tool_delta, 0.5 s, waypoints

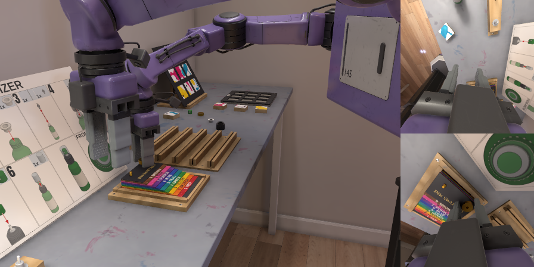R -141 356 870, 1 100 0, -60 0 80, 34. L -138 212 539, 0 100 0, -77 0 64, 42. Base. Camera 1273, 0 32 95, 100 1 0

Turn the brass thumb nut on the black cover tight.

R500500500499501410500 L500500500 B500500500
